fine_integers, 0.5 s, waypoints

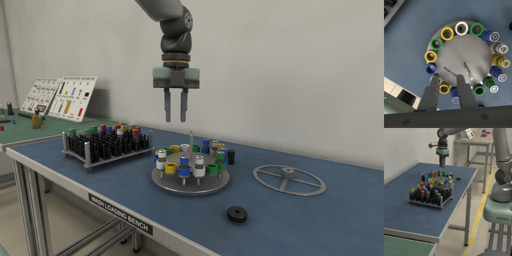R 468 18 163, 0 -1 -100, 68 -73 1, 27. Camera 63 -293 243, 82 53 -21, 55 -84 3
46792,1783,16257,29171,11477,42,2683

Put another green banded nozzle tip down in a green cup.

43160,20759,16278,29305,11237,58,2683
